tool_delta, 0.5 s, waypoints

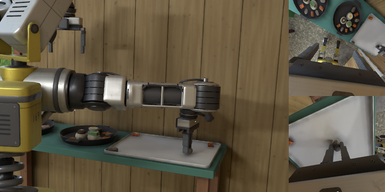R 172 397 1295, -1 100 0, -45 0 -89, 21. L -290 50 1369, 0 100 0, 100 0 -7, 110. Base. Camera 422, 1 16 99, 100 -3 0

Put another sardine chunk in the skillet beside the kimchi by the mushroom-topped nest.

R430509453500500489498 L500500500500500500500 B499500500
